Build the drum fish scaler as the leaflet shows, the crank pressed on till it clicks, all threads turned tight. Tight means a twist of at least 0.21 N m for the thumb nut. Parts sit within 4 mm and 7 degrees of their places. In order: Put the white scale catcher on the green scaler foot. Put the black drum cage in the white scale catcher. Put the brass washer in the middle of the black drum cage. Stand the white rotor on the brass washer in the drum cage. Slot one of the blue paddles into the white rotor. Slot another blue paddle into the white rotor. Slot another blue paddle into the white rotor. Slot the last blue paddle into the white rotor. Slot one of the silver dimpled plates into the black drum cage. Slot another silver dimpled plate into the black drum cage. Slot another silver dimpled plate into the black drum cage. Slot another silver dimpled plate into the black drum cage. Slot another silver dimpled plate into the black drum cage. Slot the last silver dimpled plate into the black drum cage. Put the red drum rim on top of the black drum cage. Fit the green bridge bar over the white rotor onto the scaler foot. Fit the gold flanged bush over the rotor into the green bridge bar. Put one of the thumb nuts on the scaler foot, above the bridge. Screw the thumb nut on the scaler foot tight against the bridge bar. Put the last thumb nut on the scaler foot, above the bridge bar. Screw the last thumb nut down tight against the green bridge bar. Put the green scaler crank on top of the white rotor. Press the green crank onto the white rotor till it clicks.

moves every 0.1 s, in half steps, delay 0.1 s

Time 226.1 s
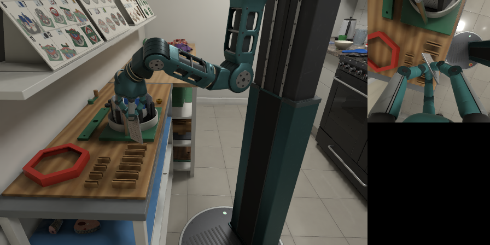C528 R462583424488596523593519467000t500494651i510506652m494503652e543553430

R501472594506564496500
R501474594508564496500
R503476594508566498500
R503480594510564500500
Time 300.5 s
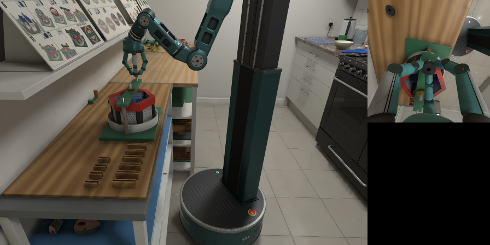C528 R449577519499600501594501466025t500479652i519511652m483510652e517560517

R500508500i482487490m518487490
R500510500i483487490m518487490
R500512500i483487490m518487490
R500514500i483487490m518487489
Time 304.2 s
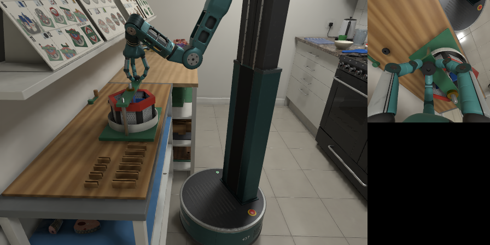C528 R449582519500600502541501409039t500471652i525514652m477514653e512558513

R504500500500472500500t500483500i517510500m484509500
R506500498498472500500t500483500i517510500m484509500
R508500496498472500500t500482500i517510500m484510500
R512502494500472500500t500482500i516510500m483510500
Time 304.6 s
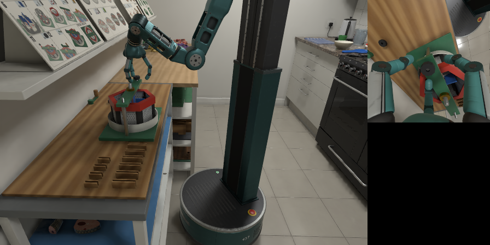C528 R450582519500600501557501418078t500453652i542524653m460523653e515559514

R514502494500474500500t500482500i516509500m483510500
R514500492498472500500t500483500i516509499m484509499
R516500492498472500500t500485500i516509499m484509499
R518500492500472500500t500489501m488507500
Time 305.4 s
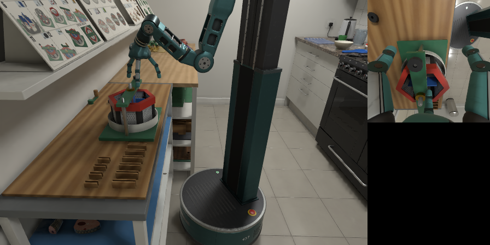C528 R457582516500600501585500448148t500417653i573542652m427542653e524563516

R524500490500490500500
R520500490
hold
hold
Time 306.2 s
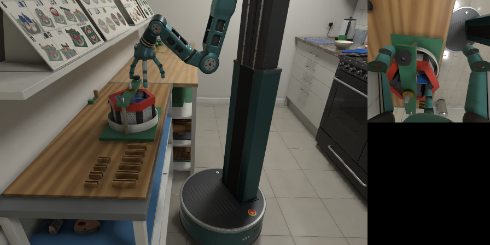C528 R463582514500600500590500456148t500416652i573542652m427542653e531564517

R538498502
R532500490t500505502
R524500476t500506502
R512500466t500507503
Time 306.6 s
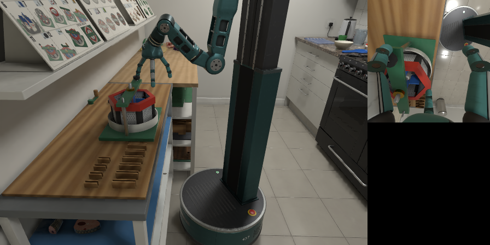C528 R471582515500600500590500456148t500411651i573542652m427542653e537565518

R497500460t500507503
R481500456
R469504456
R462504475t500497499
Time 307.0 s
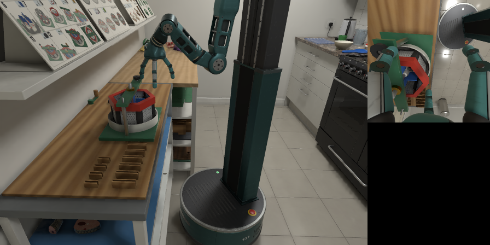C528 R472581509499600500589501454147t500422655i573542652m427542653e537565517

R462502494t500494498
R470500514t500491497
R478498526t500491497
R488498534t500490496
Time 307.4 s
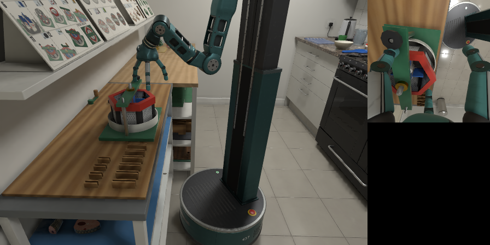C528 R465582506500600500590500457147t500423655i573542652m427542653e531564515

R500498542t500491496
R514498542t500494497
R526498532
R532500518t500502501
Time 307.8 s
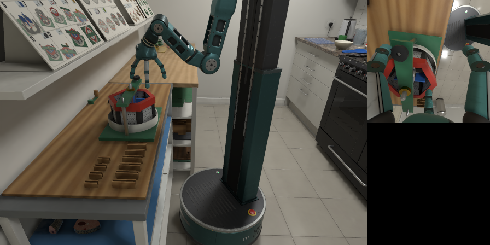C528 R465582513500600499590500457148t500410650i573542652m427542653e533564518

R532500502t500504502
R526500486t500505502
R518502476t500507503
R508500468t500507503
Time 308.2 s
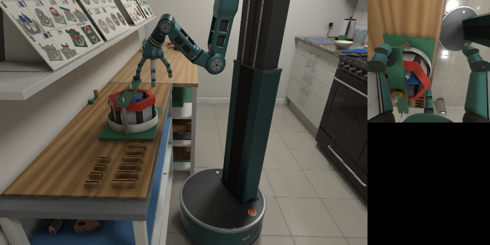C528 R471582514500600500590500456148t500410650i573542652m427542653e537565518

R499500460t500508504
R485500454t500508503
R471500452t500509504
R459502457t500507502
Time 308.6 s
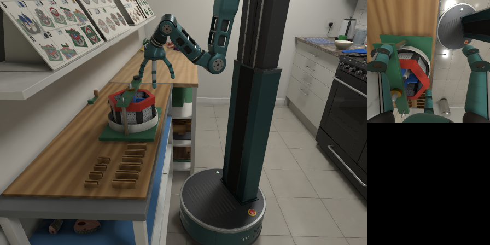C528 R473581511500600501587501450148t500418653i573542652m427542653e536565516

R452506475t500497499
R460504507t500494498
R474500528t500493498
R492496538t500493498
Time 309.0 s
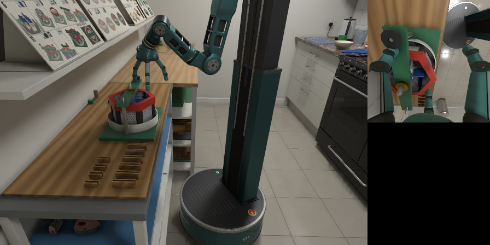C528 R465583505500600500590500456147t500422655i573542652m427542653e531564515

R506498540t500493497
R518498538t500496498
R526498528t500501500
R530500516t500504502
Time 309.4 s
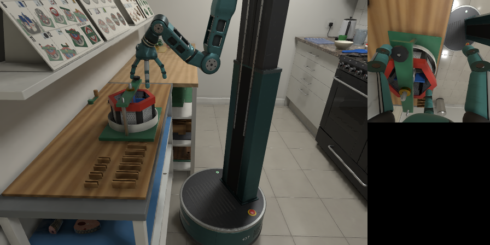C528 R465582513500600499591500458148t500411650i573542652m427542653e532564517

R532500504t500505502
R530500490t500507503
R524500476t500508503
R512500466t500509503
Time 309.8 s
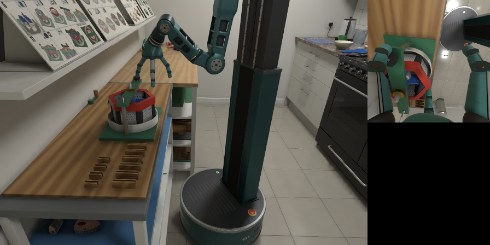C528 R470582515500600500590500456148t500410650i573542652m427542653e537565518

R499500458t500508503
R483500454t500508503
R469504454
R462504475t500497499
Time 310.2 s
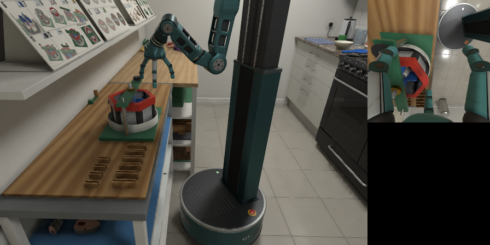C528 R472582509499600500588501453147t500423655i573542652m427542653e537565517

R464502494t500494498
R472498514t500493498
R482498526t500493498
R492498532t500493498
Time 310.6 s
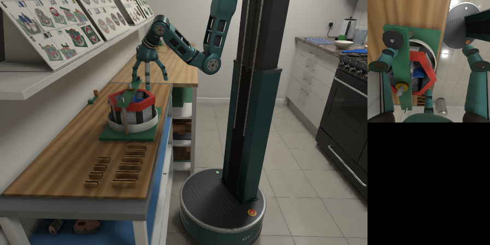C528 R465582506500600500590500457148t500421654i573542652m427542653e531564515

R500500540t500493497
R514498542t500496498
R526498534
R532500518t500502501
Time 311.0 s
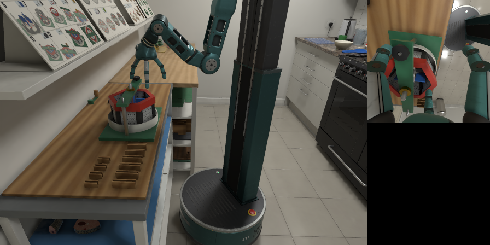C528 R464582512500600500591500458148t500411651i573542652m427542653e532564517

R534500502t500504502
R528500486t500504502
R520500476t500506503
R510500468t500507503
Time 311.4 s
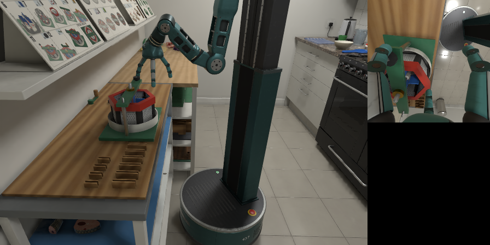C528 R471582515500600500590500456148t500410650i573542652m427542653e537565518

R499500460t500507502
R483500454t500507502
R469502452t500506502
R462502471
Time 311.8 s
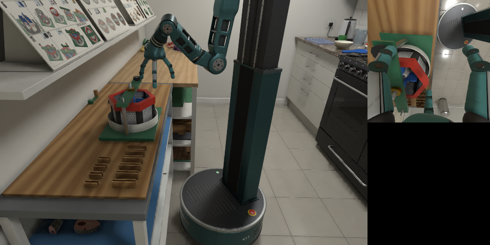C528 R473582510500600500588500453148t500422654i573542652m427542653e537565517

R462502493t500495499
R468500514t500492497
R478498526t500492497
R490498536t500490497
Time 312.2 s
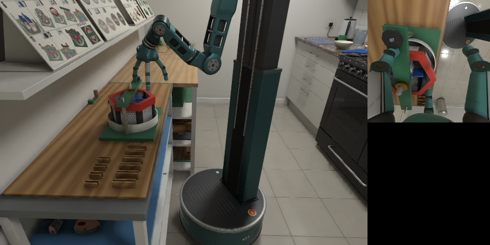C528 R465582506500600500590500457147t500423655i573542652m427542653e531564515

R498498540t500491497
R504496530t500495498
R506498514
R504500502t500501500
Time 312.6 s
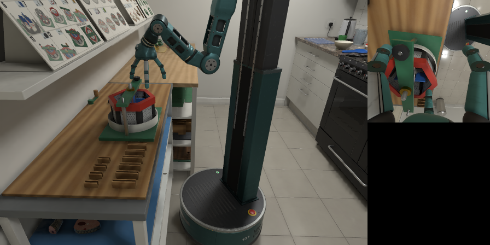C528 R464582512500600499591499458148t500411651i573542652m427542653e531564517

Rt500503501
R500500498
R510500508t500504502
R520500518t500505502
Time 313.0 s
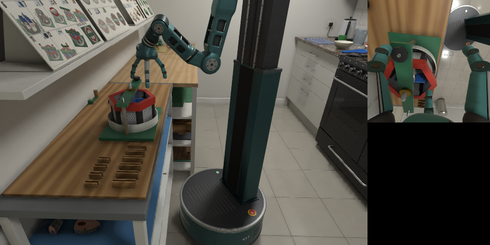C528 R464582512500600500590500456148t500411650i573542652m427542653e531564517

R530500516t500506503
R534500504t500507503
R530500490t500508503
R522500476t500508503
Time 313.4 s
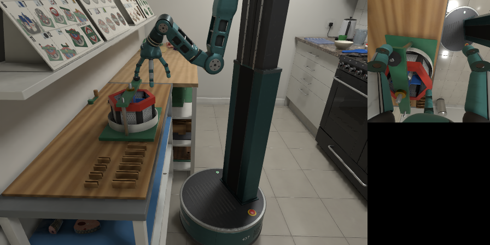C528 R469582515500600500590500456148t500412651i573542652m427542653e536565518

R510500466t500508503
R501500458
R497502454
R493504454
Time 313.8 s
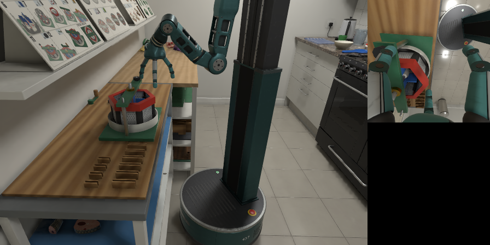C528 R473582511499600500589501454148t500420654i573542652m427542653e538565518

R476502466t500497499
R456498481t500495498
R446498507
R450500529
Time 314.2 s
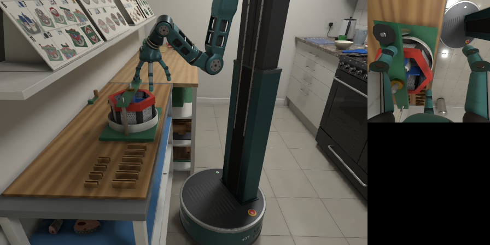C528 R466582503500600500590500456148t500417653i573542652m427542653e530564514

R468500524
hold
hold
hold
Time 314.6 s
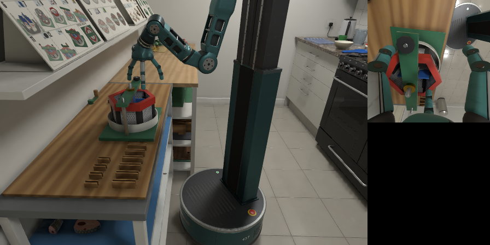C528 R461582507500600500590499456148t500416652i573542652m427542653e527563515

hold
hold
R486500514t500506500i495497500m504497499
R470500530t500512500i490494500m509495499
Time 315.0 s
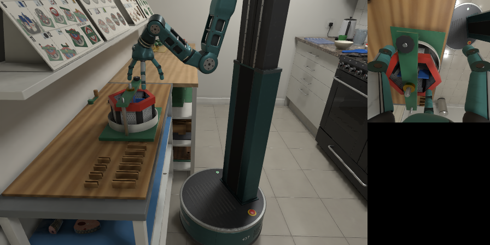C528 R461582507500600500590500456148t500416652i573542652m427542653e528563515

R461502541t500512500i489494500m509495499
R459502545t500509500i490494500m510494500
R463500540t500506500i490494500m511494500
R468500532500498500500t500505500i490494500m511494500
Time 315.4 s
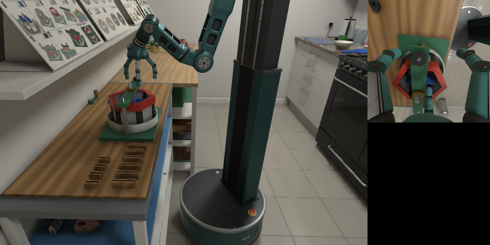C528 R453582515500600500590499456126t500429653i561535652m438536652e523562516

R482500518502488500500t500505500i490494500m510494500
R494500506502478502500t500506500i490494500m511494500
R500500500500474502500t500507500i490494500m511494500
R502500498500474500500t500508500i490494500m511494500
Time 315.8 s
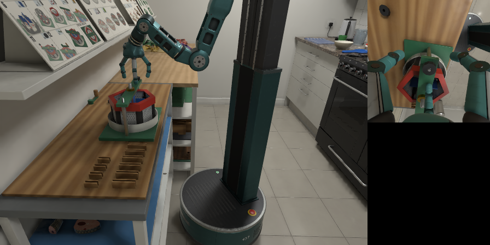C528 R449582519500600500593500464102t500436653i549528652m451528652e520561518

R500498500500482500500t500509500i490494500m510494500
Rt500509500i490494500m510494500
R500500500t500509500i490494500m510494500
Rt500510500i490494500m510494500
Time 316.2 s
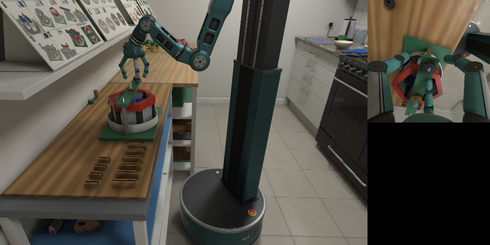C528 R449582519500600500597500477076t500446653i537522653m463521652e521561519

Rt500512500i496497500m504497500
Rt500512500i496497500m504498500
Rt500513500i497498500m503498500
Rt500503499i495497499m504497499
